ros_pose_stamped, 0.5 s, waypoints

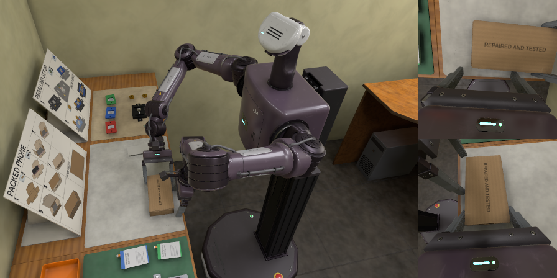R 448 -93 22, 9 64 -76, 100 -8 5, 91. L 398 30 28, 28 -3 -96, -9 -100 0, 110. Base. Camera 520 741 1006, -23 -70 -67, -96 27 5
right_pose: {position: {x: 0.4479, y: -0.0925, z: 0.0222}, orientation: {x: -0.684, y: -0.643, z: -0.268, w: 0.216}}
right_gripper: {position: 0.0906}
left_pose: {position: {x: 0.3977, y: 0.0301, z: 0.0277}, orientation: {x: 0.989, y: -0.042, z: 0.139, w: 0.008}}
left_gripper: {position: 0.1100}
base: {forward: 0.0000, left: 0.0000, turn_left: 0.000}

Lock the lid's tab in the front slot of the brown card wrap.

right_pose: {position: {x: 0.4484, y: -0.0934, z: 0.0170}, orientation: {x: -0.676, y: -0.651, z: -0.282, w: 0.199}}
right_gripper: {position: 0.0819}
left_pose: {position: {x: 0.3907, y: 0.0303, z: 0.0288}, orientation: {x: 0.985, y: -0.040, z: 0.166, w: 0.006}}
base: {forward: 0.0000, left: 0.0001, turn_left: 0.000}
